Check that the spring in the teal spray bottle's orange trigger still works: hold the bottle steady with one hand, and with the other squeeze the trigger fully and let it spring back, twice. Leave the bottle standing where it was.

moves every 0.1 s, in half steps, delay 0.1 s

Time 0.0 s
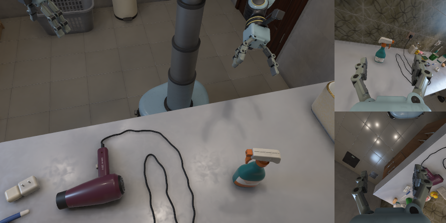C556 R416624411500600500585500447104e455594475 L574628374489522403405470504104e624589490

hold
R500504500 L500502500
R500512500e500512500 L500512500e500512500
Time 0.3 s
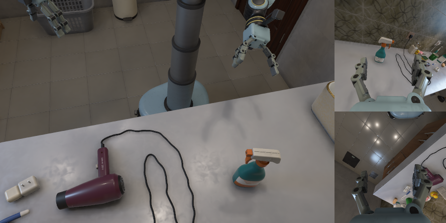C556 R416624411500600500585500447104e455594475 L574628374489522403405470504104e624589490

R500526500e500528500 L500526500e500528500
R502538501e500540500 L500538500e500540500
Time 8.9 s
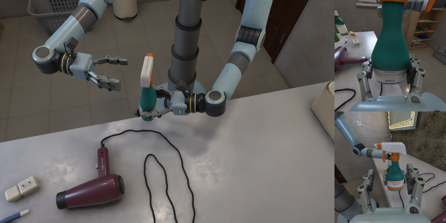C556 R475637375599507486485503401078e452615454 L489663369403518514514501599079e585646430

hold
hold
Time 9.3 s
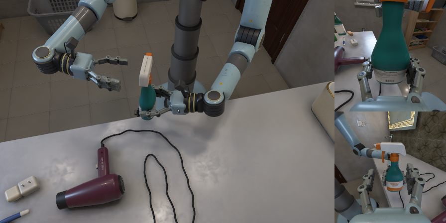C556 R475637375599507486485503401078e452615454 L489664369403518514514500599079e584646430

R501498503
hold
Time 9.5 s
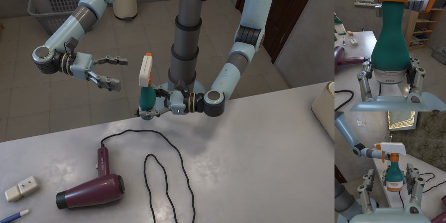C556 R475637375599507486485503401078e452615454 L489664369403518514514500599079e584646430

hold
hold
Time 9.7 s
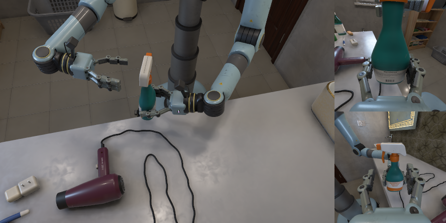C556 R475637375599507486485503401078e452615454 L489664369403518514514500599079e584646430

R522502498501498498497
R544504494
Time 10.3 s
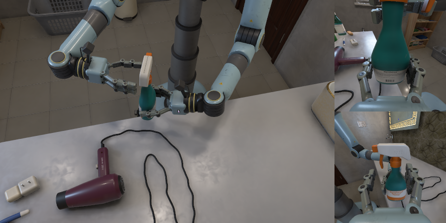C556 R488638373599506488487505401075e459617453 L489664369403518514514500599079e584646430

R536502496500500500500
R527500498
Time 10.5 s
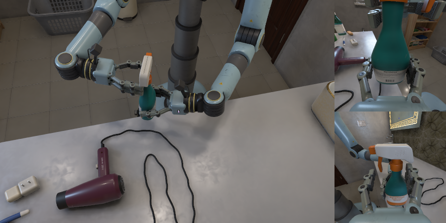C556 R492639373599507488488505401075e462618453 L489664369403518514514500599079e584646430

R515500500
R506500500
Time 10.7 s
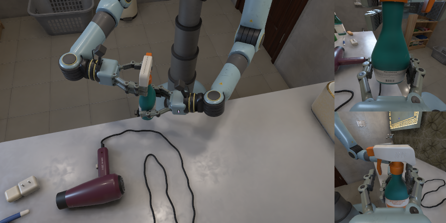C556 R495639372599506488488505401075e464619453 L489664369403518514514500599079e584646430

hold
R499498502500500500482
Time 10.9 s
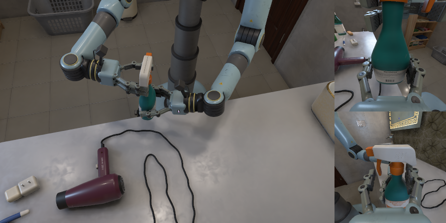C556 R495639372599506488488505401075e465619453 L489664369403518514514500599079e584646430

hold
R500500500
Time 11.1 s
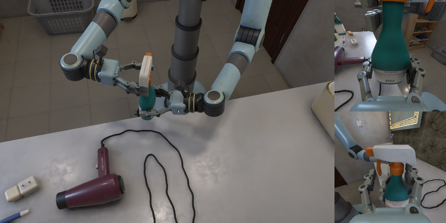C556 R495639372599506488488505401069e465619453 L489664369403518514514500599079e584646430

hold
R500500500500500500490
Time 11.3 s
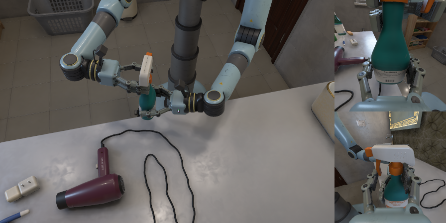C556 R495639372599506488487504401059e464619453 L489664369403518514514500599079e584646430

R499498497502500501490
R500498496503498499490
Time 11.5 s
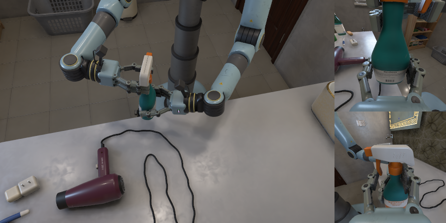C556 R495639372599507487487504401054e464619452 L489664370403518514515500599079e584646430

R502500496503498499490 L501498498500500500500
hold
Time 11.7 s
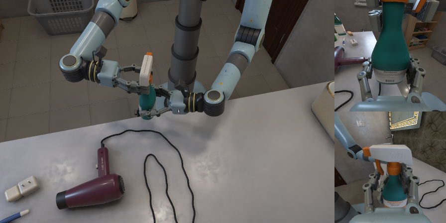C556 R495639371599506488488504401049e464617451 L489664369403518514514500599079e584646431

hold
R500498504502500501490
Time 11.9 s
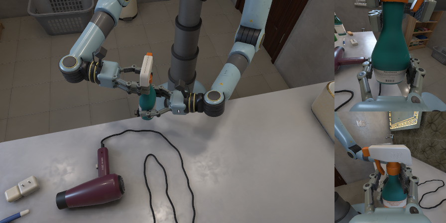C556 R495639371599506488488504401047e463617451 L489664369403518514514500599079e584646431

R501498503502500501490
R501498503503500499490
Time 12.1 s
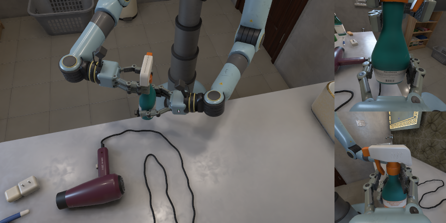C556 R495639371599507488487504401047e463617451 L489664369403518514514500599079e584646431

hold
hold
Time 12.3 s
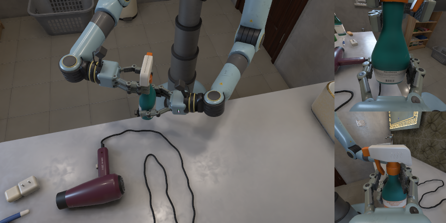C556 R495639371599507488487504401047e463617451 L489664369403518514515500599079e584646430

L500498500
hold
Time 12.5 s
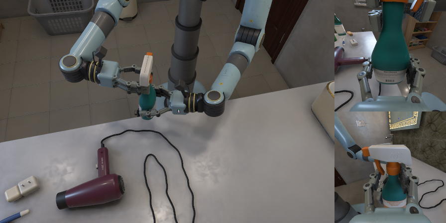C556 R495639371599506488487504401047e463617451 L489664369403518514515500599079e584646430

hold
R501500509503498499523
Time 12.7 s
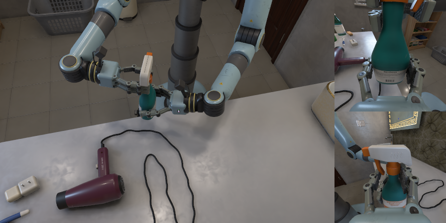C556 R495639371599506488487504401047e463617451 L489664369403518514515500599079e584646430

R503500514502498501529
R503500514
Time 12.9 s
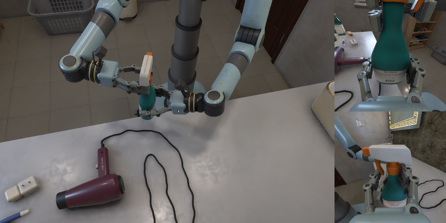C556 R495639371599506488488504401056e464617451 L489664369403518514514500599079e584646431

hold
hold
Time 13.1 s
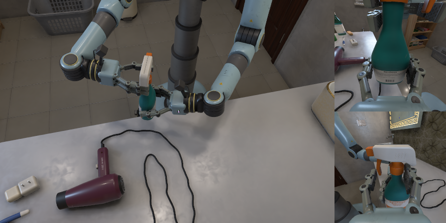C556 R495639372599507488488504401074e465619453 L489664369403518514514500599079e584646430

hold
hold
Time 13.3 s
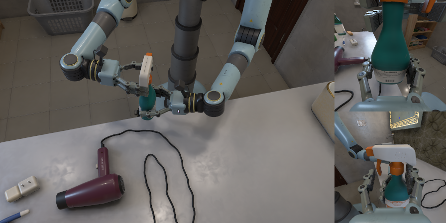C556 R495639372599507488488505401076e464619453 L489664369403518514514500599079e584646430

R500498500500500500481
R499498497500500500468
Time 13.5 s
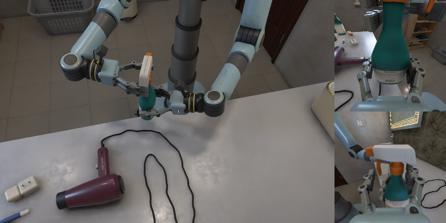C556 R495639372599507488488505401076e464619453 L489664369403518514514500599079e584646430

R498498495
R499498493
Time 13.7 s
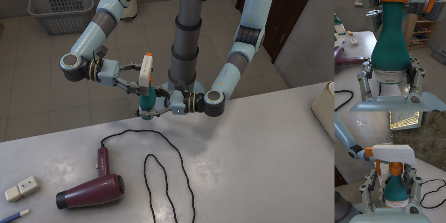C556 R495639372599507489488505401062e464618452 L489664369403518514514500599079e584646430

R500498494
hold
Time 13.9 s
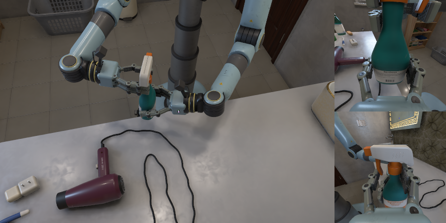C556 R495639371599507488488504401050e463617451 L489664370403518515515499599079e584646430

hold
R501498503503500499490
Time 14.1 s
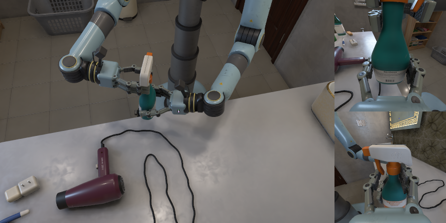C556 R495639371599507488488504401048e463616451 L489664370403518515515500599079e584646430

R501498503503500499490
R501498503503500499490
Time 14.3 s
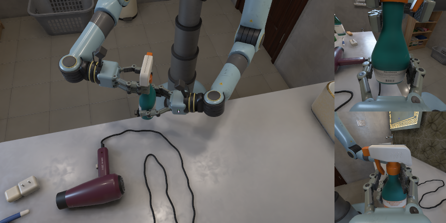C556 R495639371599507488488504401047e463616451 L489664370403518515515500599079e584646430

hold
hold
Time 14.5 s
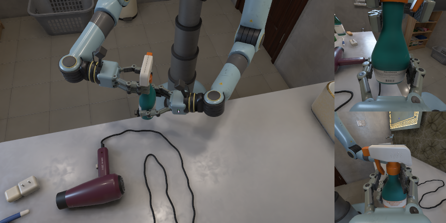C556 R495639371599507488488504401047e463616451 L489664370403518515515500599079e584646430

hold
R501500509503500499523
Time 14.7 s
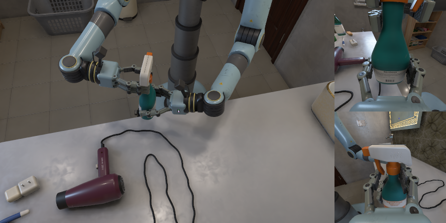C556 R495639371599507488488504401047e463616451 L489664370403518515515500599079e584646430

R503498514503500499529
R503498514
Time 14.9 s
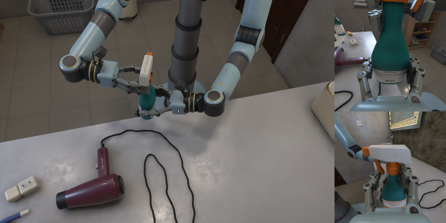C556 R495639371599506488488504401054e463617451 L489664369403518514515500599079e584646430

hold
hold
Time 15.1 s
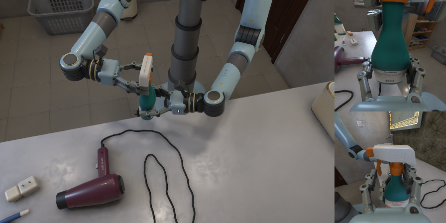C556 R495639372599506488488504401073e464619453 L489664369403518514514500599079e584646430

R497500501
R486498503
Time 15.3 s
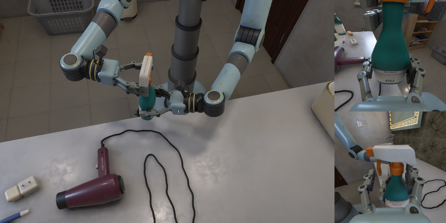C556 R495639372599506488488505401076e464619453 L489664369403518514514500599079e584646430

R470496505
R454496507
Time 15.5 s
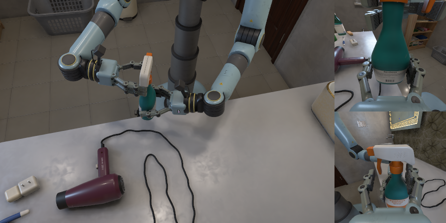C556 R493639373599506488488505401076e463619453 L489664369403518514514500599079e584646430

R444494509500500500528 L503498499
R437494511 L513500484500492500500
